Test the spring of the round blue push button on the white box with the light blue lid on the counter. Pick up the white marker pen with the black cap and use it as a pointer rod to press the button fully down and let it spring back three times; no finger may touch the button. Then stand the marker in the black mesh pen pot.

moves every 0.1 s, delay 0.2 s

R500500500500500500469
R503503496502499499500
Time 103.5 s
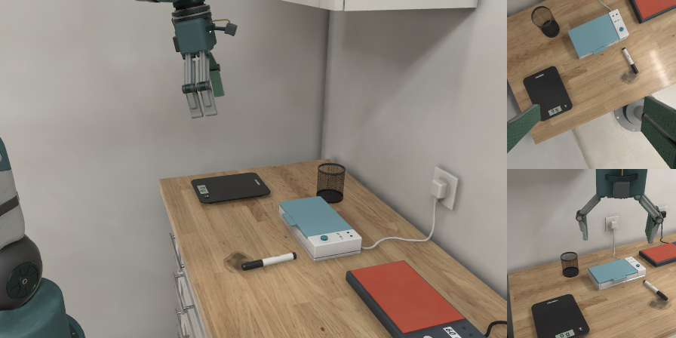C523 R474580541519598499487502401164e393463402

R508508489504497497460
R515516480508494494460
R522523473511492492460
R526528466511491490460
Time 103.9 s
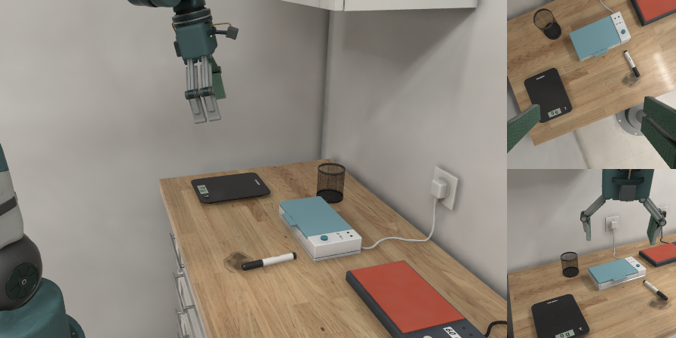C523 R477583537522598504490506401163e391464399

R528533464511490488460
R528535463509490488460
R528537463506490488460
R528539465504491489460
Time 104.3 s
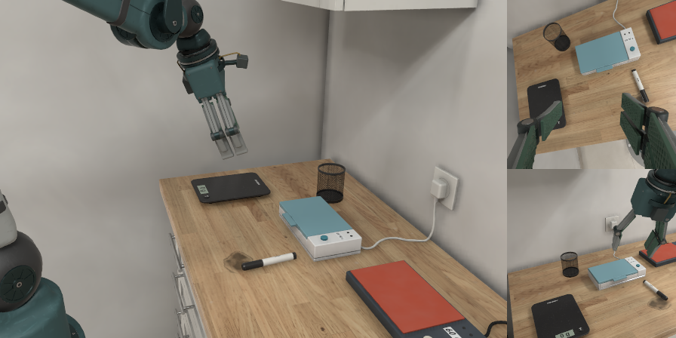C523 R488597523533591524507523403094e380466385

R527540464501492490475
R526541465498492490500
R525542467496493491500
R523542469494494493500
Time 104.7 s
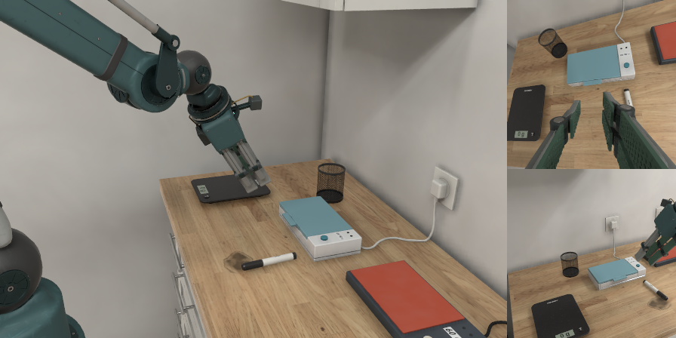C523 R500614507541584536526527407040e373467386

R521540473492494495500
R517534478492496497500
R512525484492498498500
R507515491494499499500
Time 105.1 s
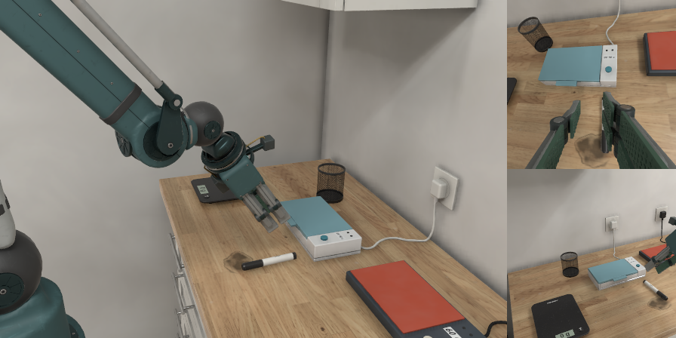C523 R510632494545581537539519410040e384464401

hold
R501501499
hold
R500500500
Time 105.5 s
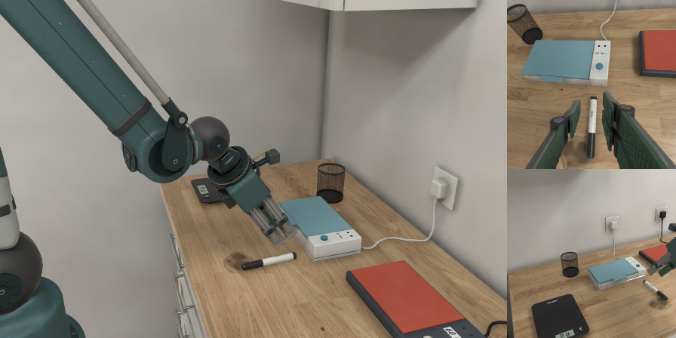C523 R512638491546582534541514410040e392463407

R501502501498500502500
R503505502496500505500
R505508504494500508500
R505511504492500511500
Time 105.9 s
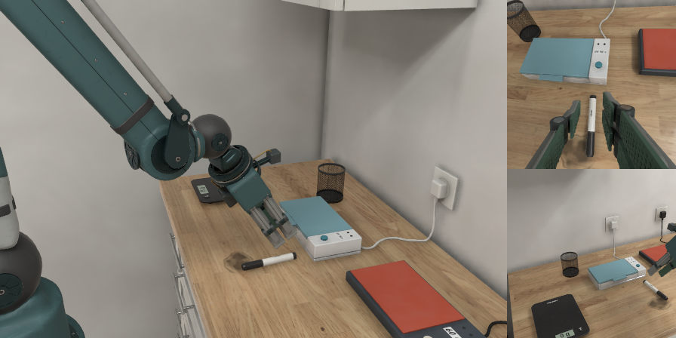C523 R513638491544584531540513409040e393463408

R507513505491500513500
R507514505490500514500
R507514505489500515500
R507515506490500515500
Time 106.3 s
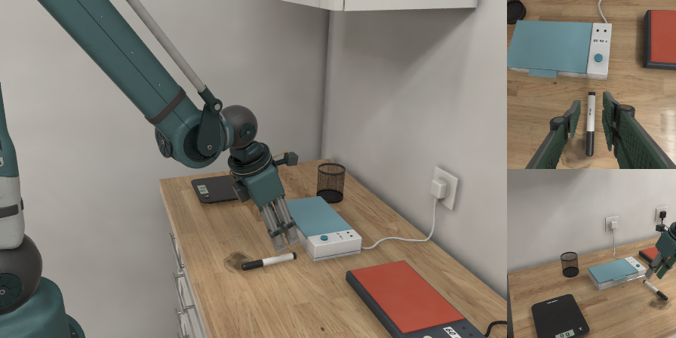C523 R515643493530593521538508408040e403463415

R507515506491500514500
R507515505491500512500
R506514504492500510500
R504514503495500507500
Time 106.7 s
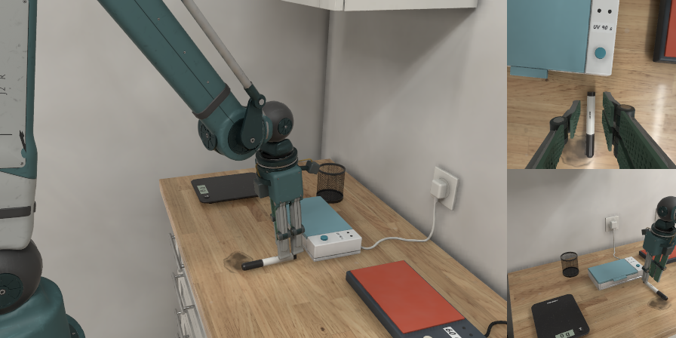C523 R518650495509599507537503407040e420466427

R503513502497500504500
R502512502
R501508501
R500503500
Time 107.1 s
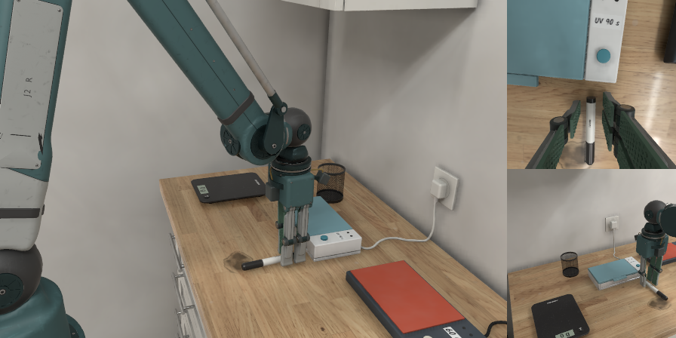C523 R520656496500600500537500407040e433469435

hold
R500501500500500500460
hold
hold
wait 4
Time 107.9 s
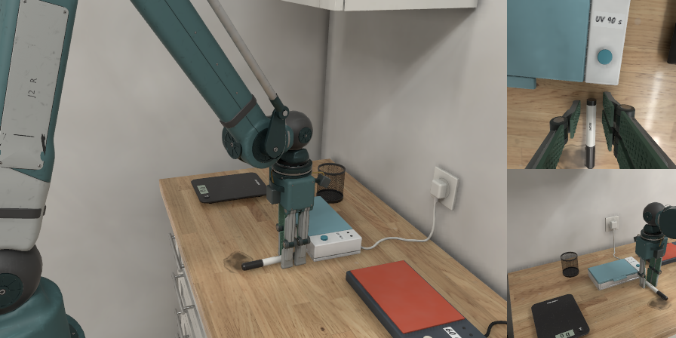C523 R520658496500600500537500407040e435470437

hold
hold
hold
hold
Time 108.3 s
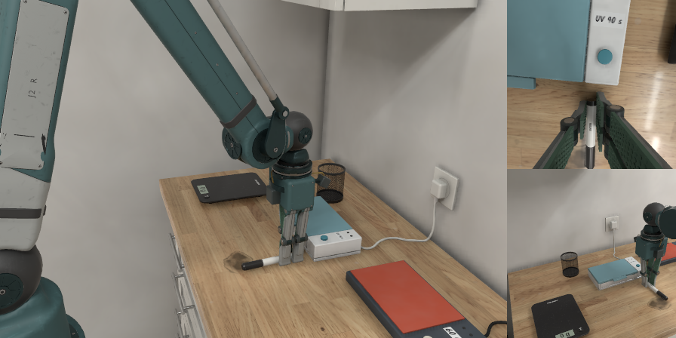C523 R520658496500600500537500407015e435470437

hold
R500490500
R501480500499501499500
R504470498497504494500
R509463498495507489500
R514455496493511482500
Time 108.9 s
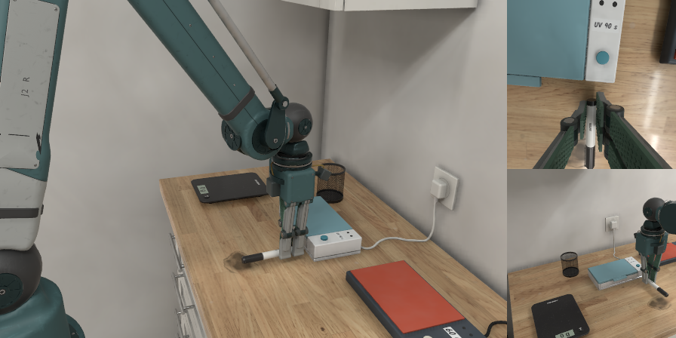C523 R521652496502600499535498407015e431469435

R522452497491514475500
R524454499491515469500
R525460501492516466500
R522465503493515465500
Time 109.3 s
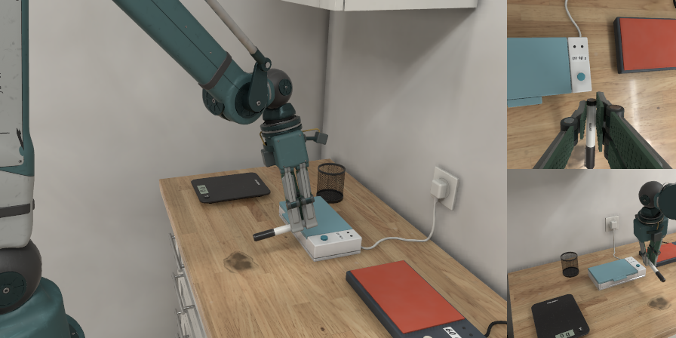C523 R528632495528595484515480403015e416465426

R520470506494514465500
R516474508496513464500
R512478509497512464500
R507485509498509466500
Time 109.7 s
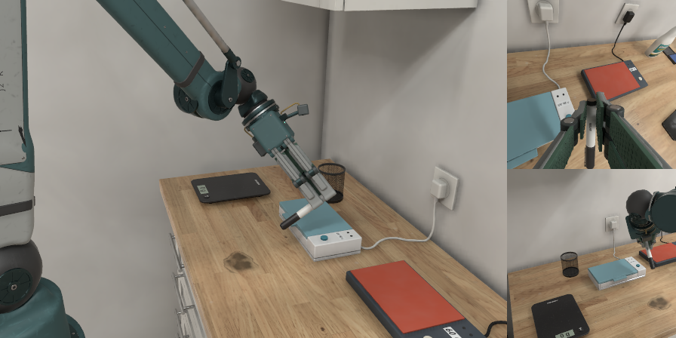C523 R537617496564569466480473406015e413465429

R505492509498507470500
R503498508499506473500
R501506507500505478500
R499511506500503480500
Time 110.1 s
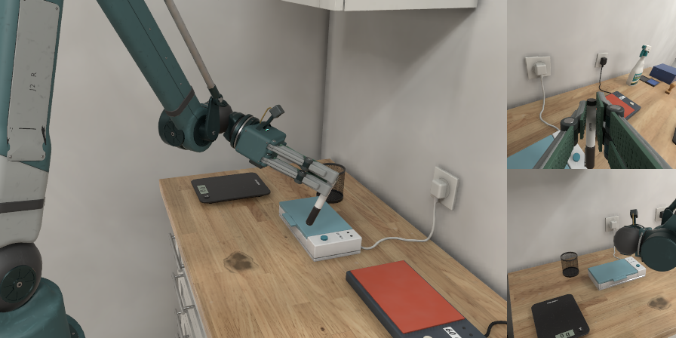C523 R540611500585531457459486410015e422470449

R498514504500502485500
R497517502500502491500
R498512501501502496500
R500505501
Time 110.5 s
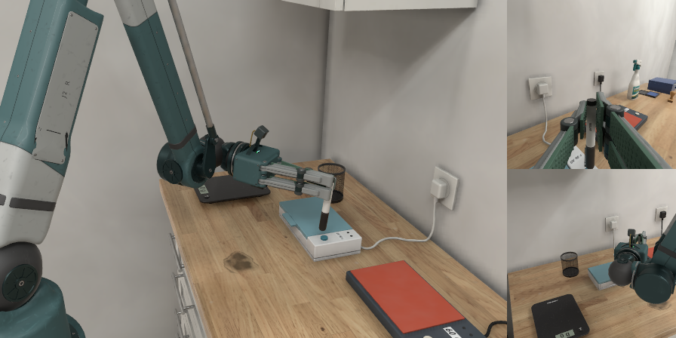C523 R539617502589507454454498411015e434482472

hold
R500500500500500500500
hold
hold
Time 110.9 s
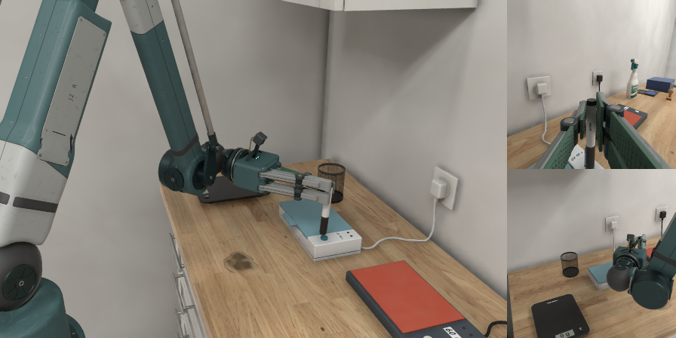C523 R539619502588506453453500412015e437485478

R500501499
R501504499
R502505499
R501505500
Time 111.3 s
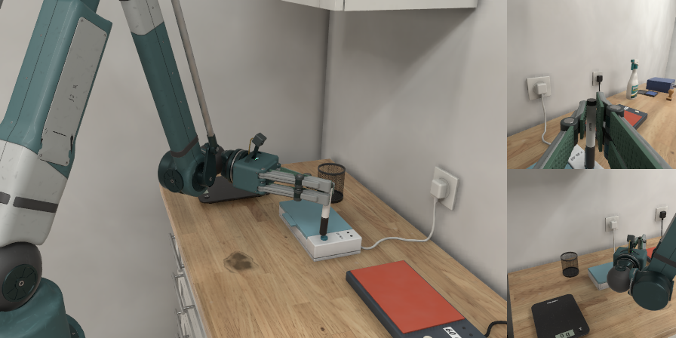C523 R539619502588505453453500412015e437486479

R500504500
R500504500
R500504500
R500500500
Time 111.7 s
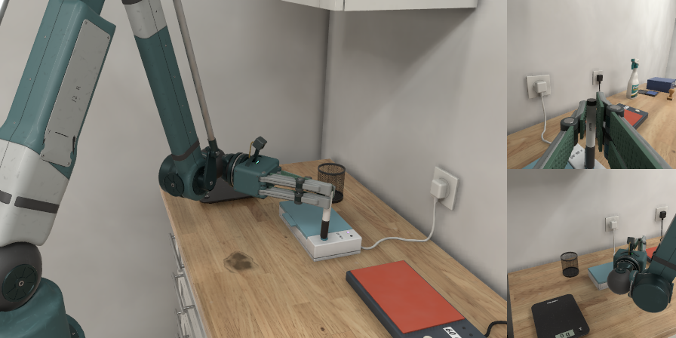C523 R539621502588504453453500412015e439487481

hold
hold
hold
hold
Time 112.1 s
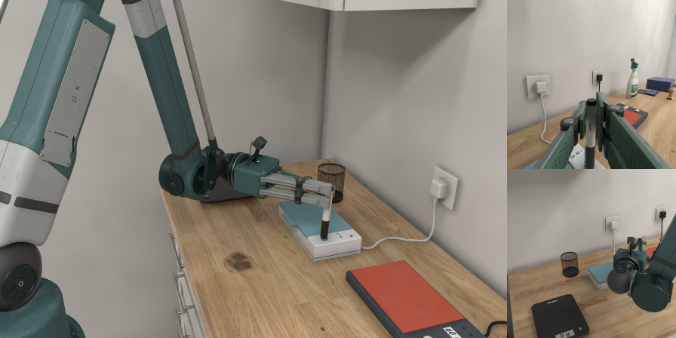C523 R539621502588505453453500412015e439487480

hold
R500496500
R500492500
R500497500
R500504500
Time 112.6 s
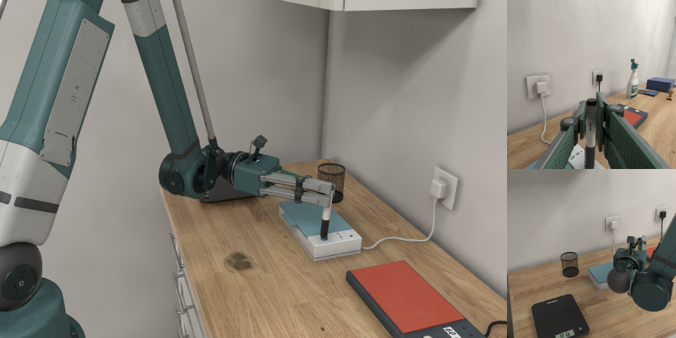C523 R539620502588505453453500412015e438487480

R500507501
R500507500
hold
R501502500
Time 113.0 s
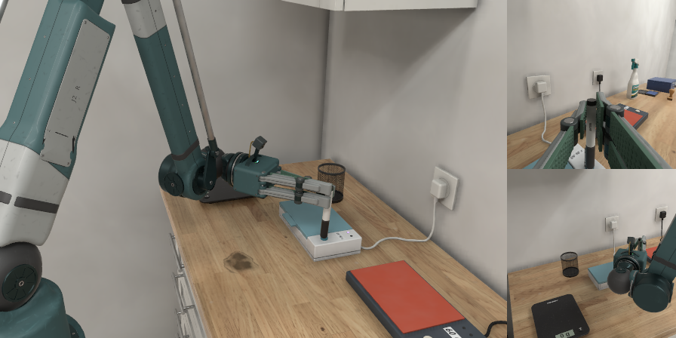C523 R539621502588504453453500412015e438487480

R501497500
R500492500
R499495500
R500503500
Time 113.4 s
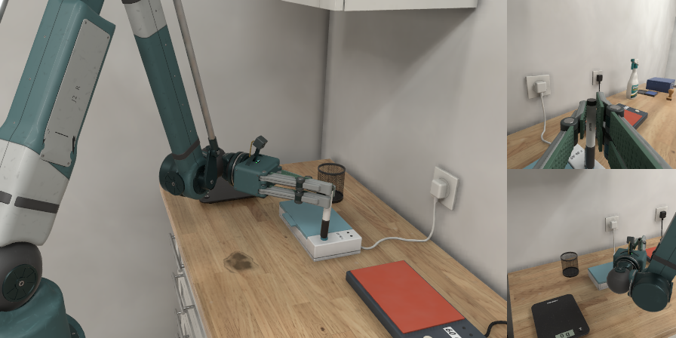C523 R540620502588505453453500412015e438487480

R501508500
R500507500
hold
hold
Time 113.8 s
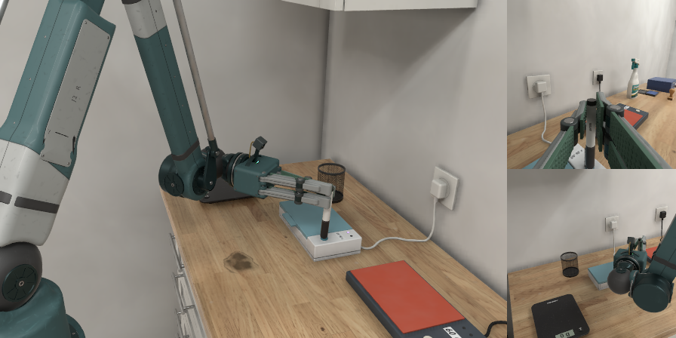C523 R539621502588504453453500412015e439487480

R501503500
hold
hold
R501494501501500502500
R502484503
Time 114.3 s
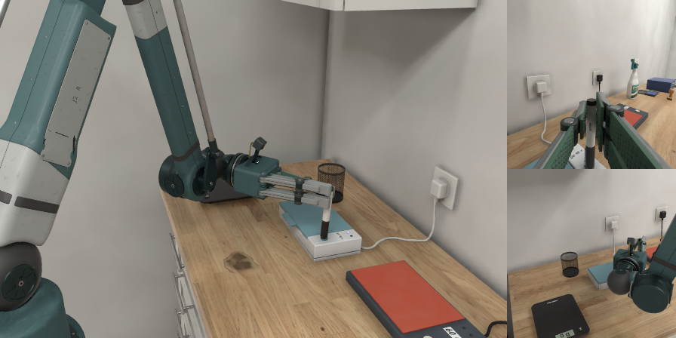C523 R539621502588504453453500412015e439488481

R504474509501497504500
R509470517501493506500
R513471528501489508500
R517476539501485509500
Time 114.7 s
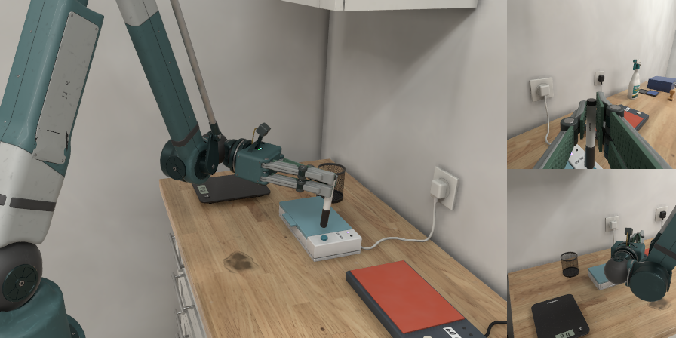C523 R541613505588510454454499411015e434482473

R518484546501482508500
R517490549502481508500
R516495551502481507500
R514497551502480506500
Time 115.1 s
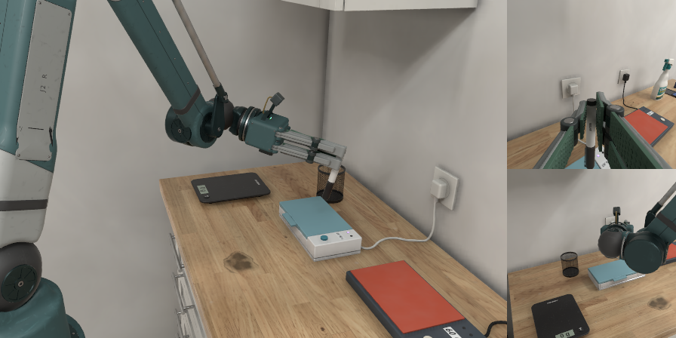C523 R549604522593525472472495404015e425473457

R513500552502480505500
R511500552502480504500
R510501553502479502500
R507500552503479501500
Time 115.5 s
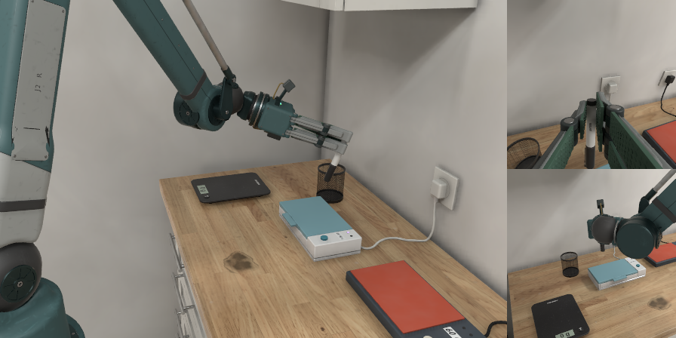C523 R555603545594534496498495400015e424472453

R506501550503480500500
R505502547503482499500
R503503541503484498500
R501504534502486498500
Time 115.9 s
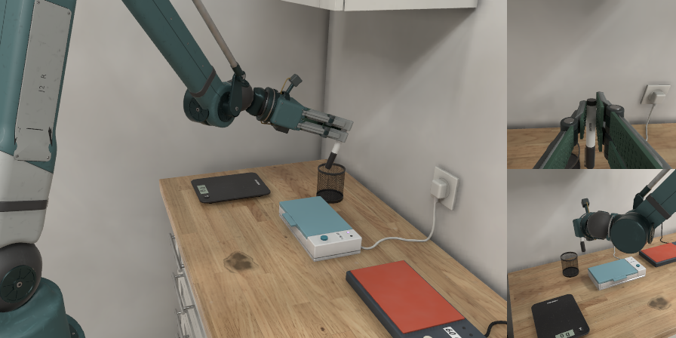C523 R558603567591535522525498403015e426473455

R500507527502488498500
R500509520502491498500
R500506511501494498500
hold
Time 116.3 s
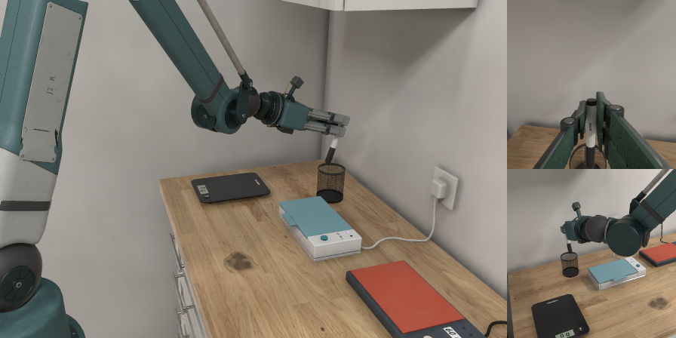C523 R559606581587531539542500409015e430475459

hold
hold
R500508500
R500517500
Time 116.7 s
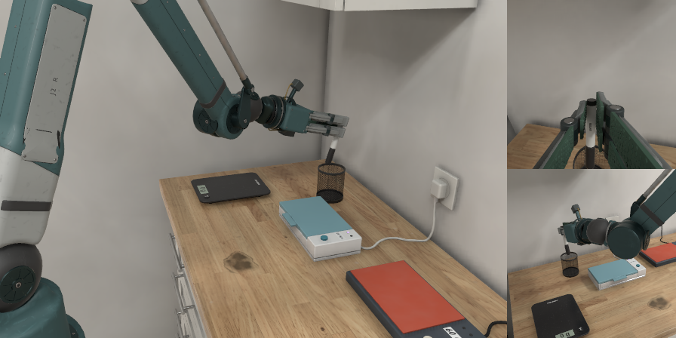C523 R559607583585530543545500411015e432476461

R500525501
R500530500
R500533500
R500532500
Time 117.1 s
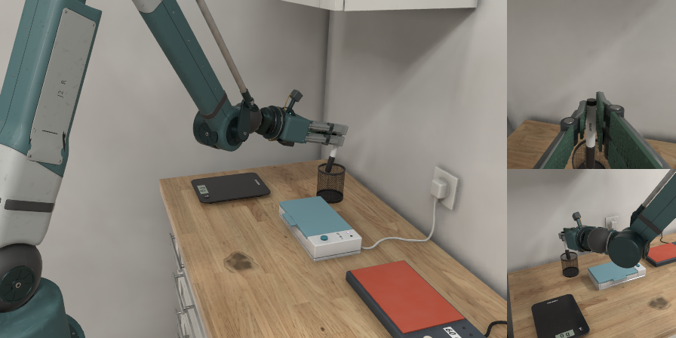C523 R559615583586528543545500411015e435479466

R500526500
R500520500
R500516500
R500513500
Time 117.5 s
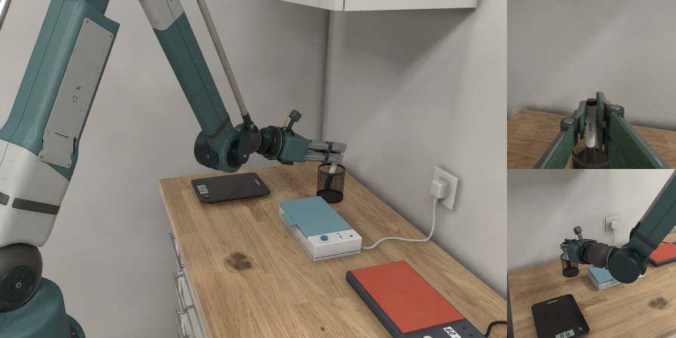C523 R559628583586528543545500411015e442486475

R500508500
R500504500500500501512
hold
hold
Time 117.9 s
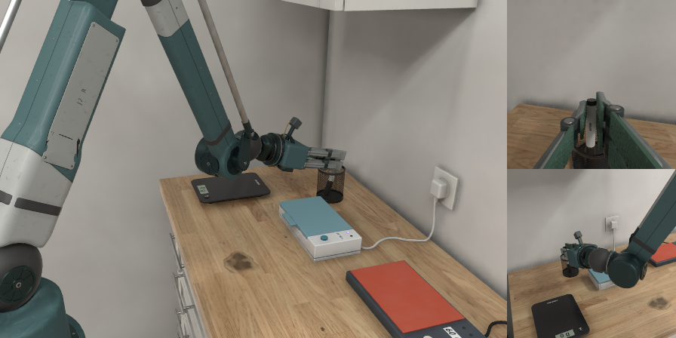C523 R559633583585529543545500411015e445488479

hold
hold
hold
R496493498
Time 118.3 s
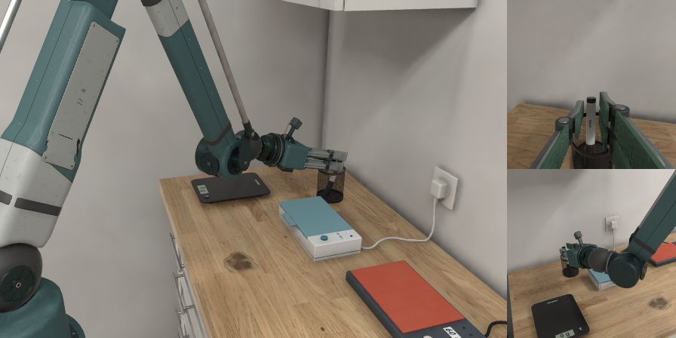C523 R559633583585530543545500411028e445488479

R491486496
R484479492498500503500
R480476490496500507540
R477475487495500511540
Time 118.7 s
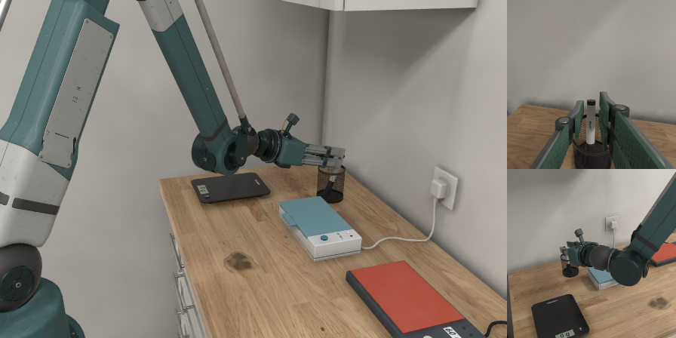C523 R556629582585531543545500411028e442486476

R477479488494500513540
R478482488494500513540
R479484489494499512540
R484488493495499509540
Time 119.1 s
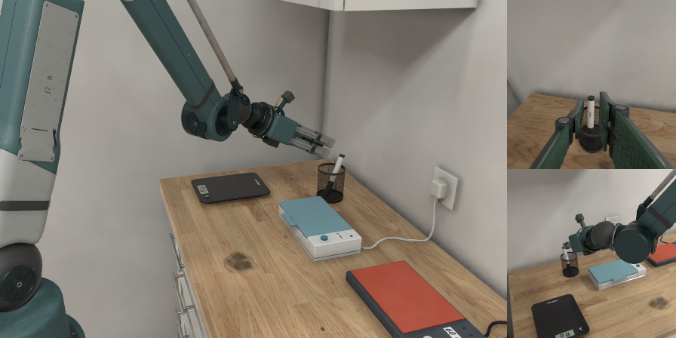C523 R546618576578549539544500410028e429474458

R489492495497500506525
R495497498499500503500
hold
hold
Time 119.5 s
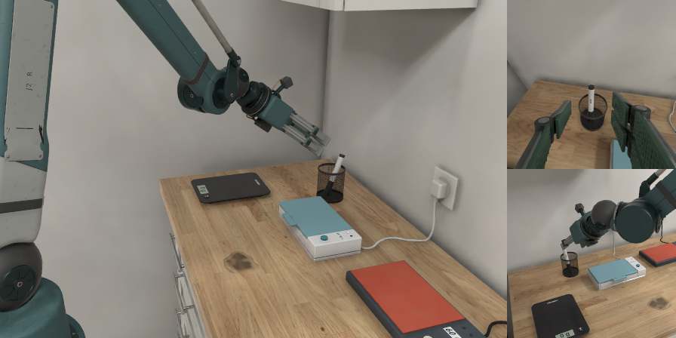C523 R540614573571562535544500410075e420469446

R501500500
hold
hold
hold
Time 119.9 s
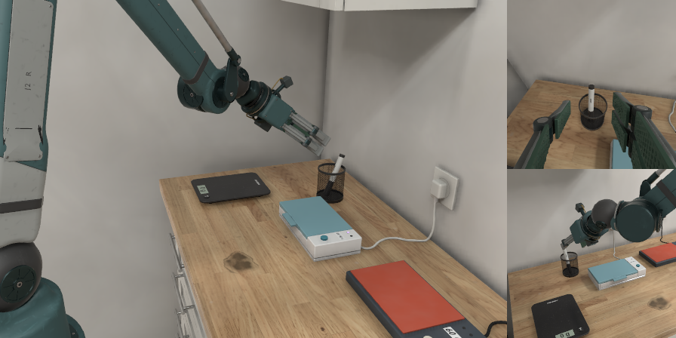C523 R540614573570561535545500411075e420469446

hold
hold
hold
hold
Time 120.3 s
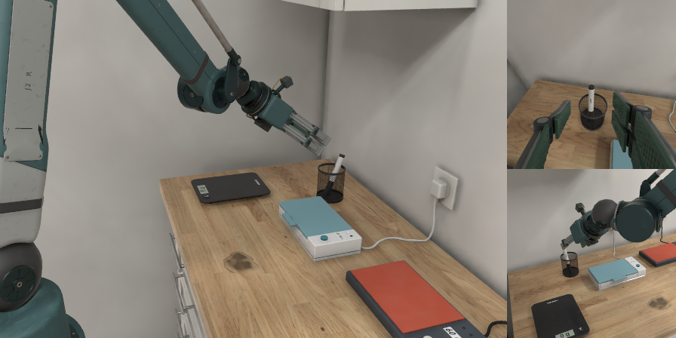C523 R540614573571561535545500411075e420469446

hold
hold
hold
hold
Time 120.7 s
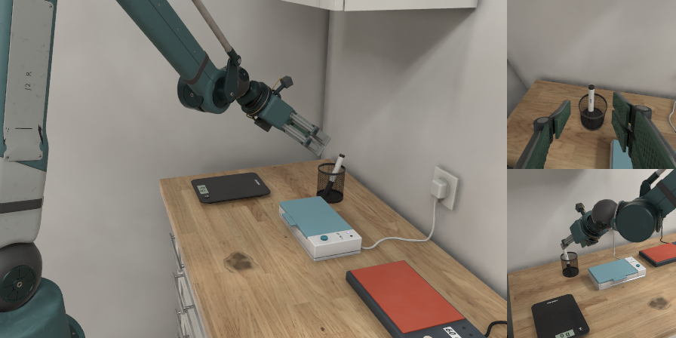C523 R540614573571561535545500411075e420469446

done
